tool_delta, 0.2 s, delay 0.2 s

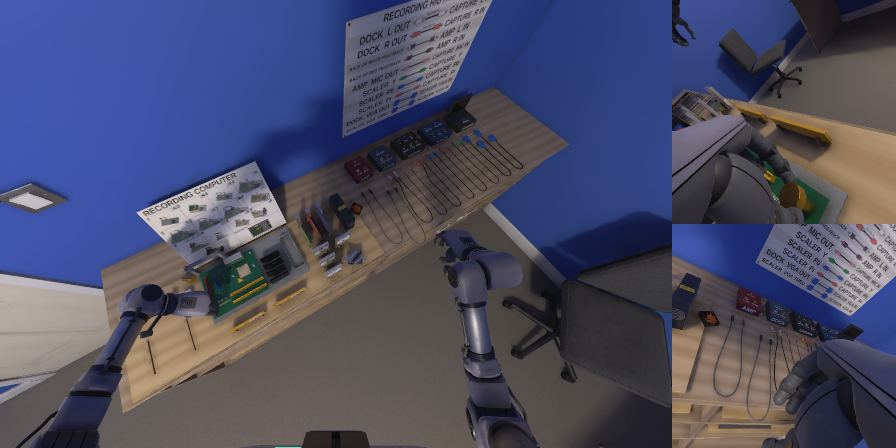R 331 679 212, 0 100 0, -1 0 100, 32, tips 15 23 124, 23 70 125, 5 70 126, -13 70 122, -33 70 109. L -445 853 44, 0 100 0, -100 0 -3, 10, tips 14 -29 124, 22 -64 126, 5 -45 63, -12 -43 55, -28 -39 51. Base. Head 0 66. Camera 926, 0 91 41, 100 0 0

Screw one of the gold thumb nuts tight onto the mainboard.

R500500500500500500501t500500500i500500500m500500500r500500500l500500500 L500499500500501503502t500501499i500498500m500500500r500501501l500501501 B500500500
